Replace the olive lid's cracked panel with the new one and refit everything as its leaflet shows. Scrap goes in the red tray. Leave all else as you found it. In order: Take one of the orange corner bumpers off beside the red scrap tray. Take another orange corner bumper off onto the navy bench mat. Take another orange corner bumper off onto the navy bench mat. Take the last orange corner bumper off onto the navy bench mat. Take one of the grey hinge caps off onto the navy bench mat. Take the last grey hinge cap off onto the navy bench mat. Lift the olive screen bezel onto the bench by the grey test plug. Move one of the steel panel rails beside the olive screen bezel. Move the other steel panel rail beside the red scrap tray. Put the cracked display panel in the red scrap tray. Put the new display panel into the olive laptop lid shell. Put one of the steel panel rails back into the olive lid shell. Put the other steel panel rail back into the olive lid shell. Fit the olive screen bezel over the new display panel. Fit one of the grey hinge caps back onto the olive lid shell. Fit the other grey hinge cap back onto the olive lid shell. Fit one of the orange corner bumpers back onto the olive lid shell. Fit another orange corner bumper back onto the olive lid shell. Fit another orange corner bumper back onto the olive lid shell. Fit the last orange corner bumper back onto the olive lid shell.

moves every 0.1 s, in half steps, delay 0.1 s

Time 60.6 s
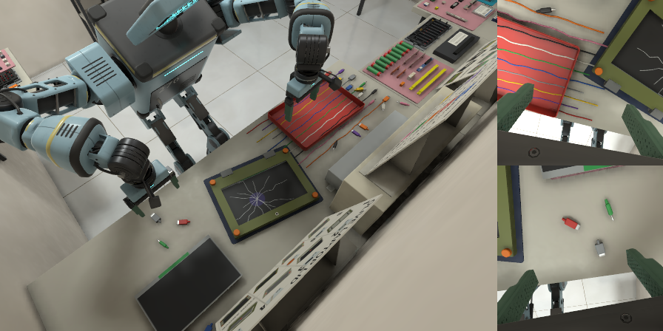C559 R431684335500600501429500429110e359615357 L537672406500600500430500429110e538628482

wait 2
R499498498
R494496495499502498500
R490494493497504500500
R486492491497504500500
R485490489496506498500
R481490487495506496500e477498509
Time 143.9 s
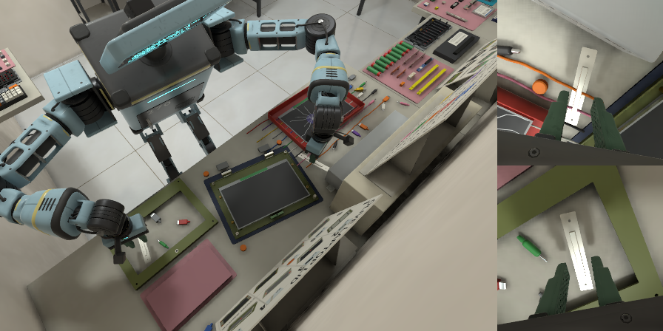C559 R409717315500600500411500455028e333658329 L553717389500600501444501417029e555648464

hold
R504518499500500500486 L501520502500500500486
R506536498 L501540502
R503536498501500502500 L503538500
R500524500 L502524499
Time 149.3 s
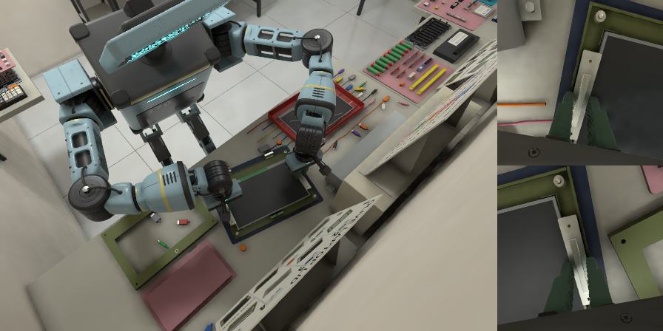C559 R475721344500600500410500456017e400660326 L539721373500600500410500456017e551650448

hold
R500484500 L500484500
R496468498500500500527 L500468500500500500540
R471462487500498500500 L502468499500500500540
R442468475500494500500e442478480 L500478497500500500540
R424482463500492500500e422486477 L499484496500500500538
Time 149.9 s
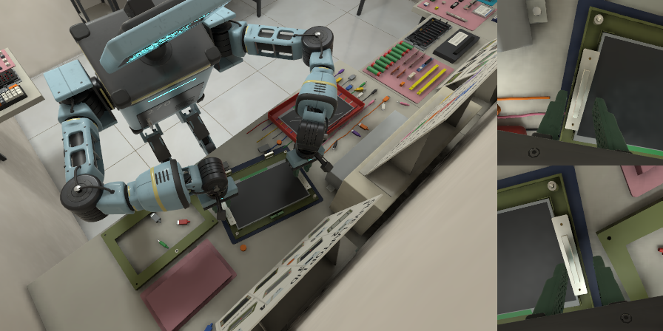C559 R469714341500600500411500454044e393657324 L539715373500600500410500456047e551648448

R415496457500492500500e412496480 L500482497e500486500
R410500457500492500500e406500486 L502480499
R408498455500490500500e408498492 L500478497
R408502455501490502500e407500498 L500482497
R410502457501492502500 L502482496
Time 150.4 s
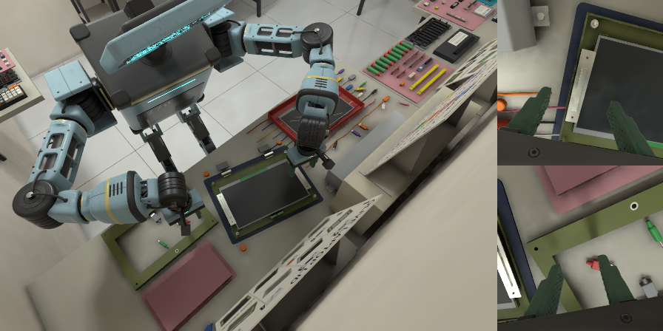C559 R444713328500600500416500446044e367656321 L539710373500600500410500456070e550645448

R410500457500492500500 L502480496
R407502456500490500500 L502486499
R410500457501490502500 L500486497
R410500457500492503500e420498523 L500488497
R410502457498492501500e419496528 L502490499
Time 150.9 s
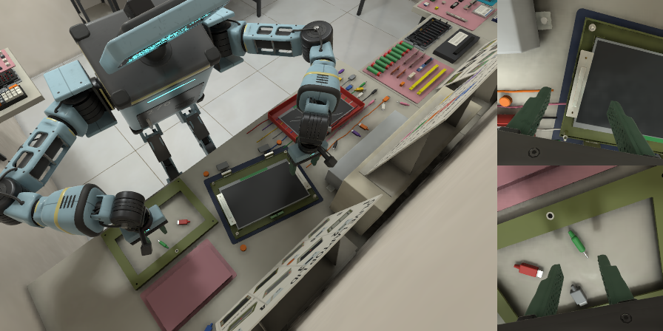C559 R419713316500600500421500439044e342657325 L540705372500600500410500456070e550643448

R410500457500490500500e425498532 L500490500
R412500457500490500500 L500490500
R418504461500492500500 L502496499
R440508472 L502498499
R466510483500498503500
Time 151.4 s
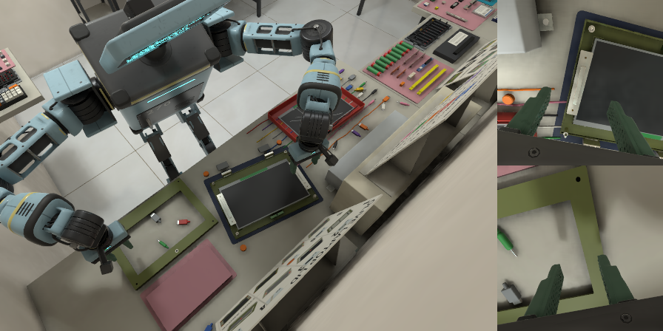C559 R397714305500600501425501434044e324657334 L540704372500600500410500456070e549642448

R487508492
R496504498500500500500
hold
hold
R503520498
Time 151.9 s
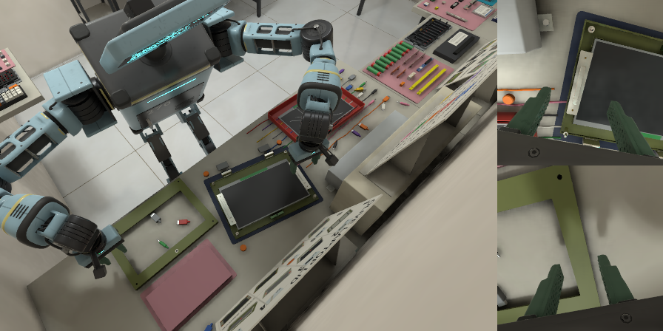C559 R395715304500600500426500433044e323658334 L540703371500600500410500456070e549642448

R504538499
R503536500
R500524500
hold
R500504500
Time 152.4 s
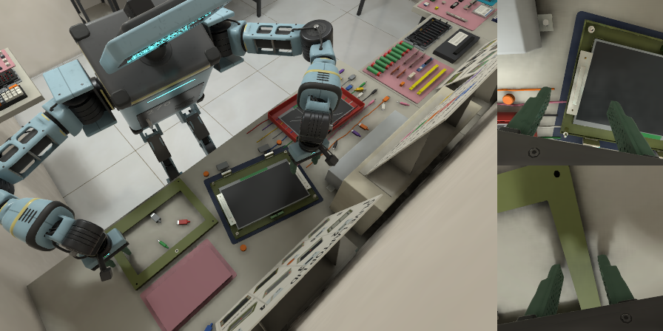C559 R395722304500600501426500433044e324660334 L540703371500600500410500456070e549642448

hold
R500500500500500500460
R500500500500500500460
R500500500500500500460
hold
hold
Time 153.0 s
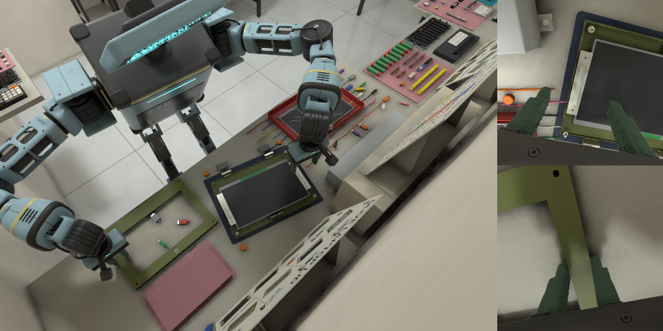C559 R395723304500600500426500433026e324660334 L540703371500600500410500456070e549642448

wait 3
R500488500
R500476500
R500464500
R505456504
R528462515500502500500e515484489
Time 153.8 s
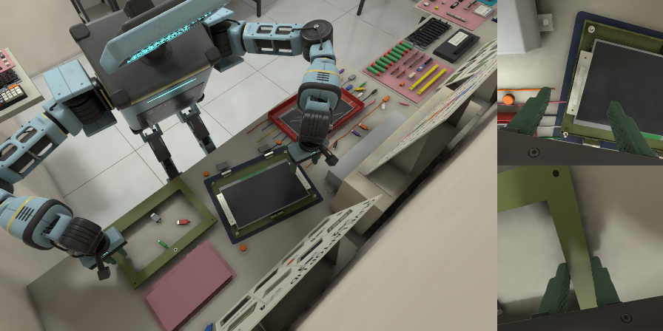C559 R395717304500600500426500433026e324658334 L540703371500600500410500456070e549642448

R554474527500504500500
R572486535500506500500
R577496538502508499500
R577502538502508499500
R578500540502506499500
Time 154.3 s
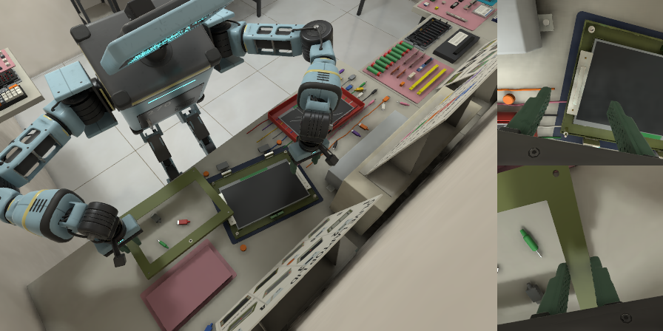C559 R414712314499600500422499438026e338657327 L540703371500600500410500456070e550642448

R578500540502506499500e570494477
R580500539502508499500e569492480
R578500537500508500500
R578500540500508500500
R578498540500508497500
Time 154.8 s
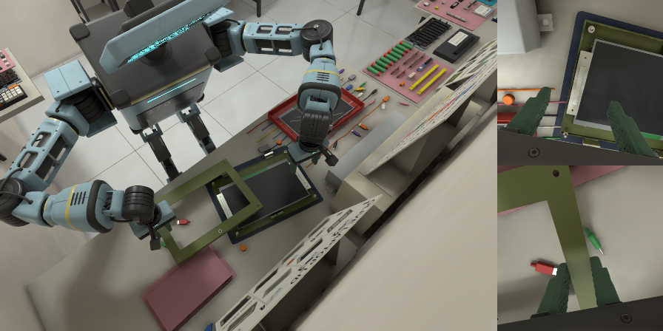C559 R434712324499600500418499443026e359656321 L540704371500600500410500456070e549642447

R577500538500506497500
R578500540500506500500e578496498
R578500540500508500500e581494503
R578500540500508497500e579498507
R578500540500506497500e580500512
